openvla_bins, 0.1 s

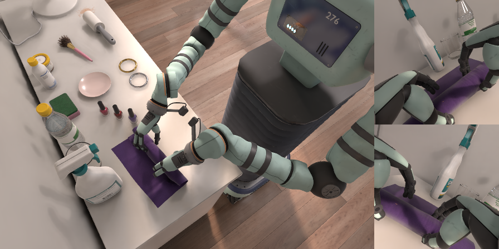R -120 68 745, 4 78 62, -78 41 -47, 31, tips 12 15 105, 17 57 105, 3 59 105. L -66 122 713, -33 27 91, 79 -45 42, 53, tips 12 -7 105, 18 -72 105, 3 -72 105. Base. Camera 718, 2 -48 -88

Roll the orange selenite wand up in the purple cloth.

127 129 128 145 148 118 50 128 128 128 128 128 128 128 128 128 127 129 128 119 118 133 168 128 128 128 128 128 128 128 128 128 128 128 128
